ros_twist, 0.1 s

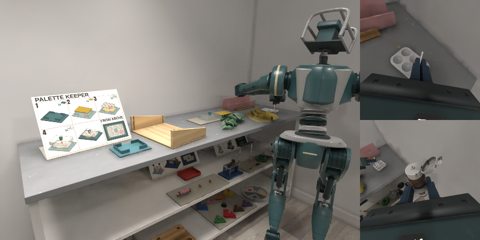R 453 -194 184, 72 50 -48, 57 -82 2, 30. L 535 273 77, 76 24 -60, 30 -95 0, 3. Base. Camera -1435 57 447, 84 47 -27, 49 -87 0

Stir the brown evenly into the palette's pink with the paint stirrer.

right_twist: {linear: {x: 0.000, y: 0.000, z: 0.000}, angular: {x: 0.00, y: 0.00, z: 0.00}}
right_gripper: {position: 0.029}
left_twist: {linear: {x: 0.039, y: 0.011, z: -0.051}, angular: {x: 0.00, y: 0.00, z: 0.00}}
left_gripper: {position: 0.000}
cmd_vel: {linear: {x: 0.000, y: 0.000}, angular: {z: 0.00}}
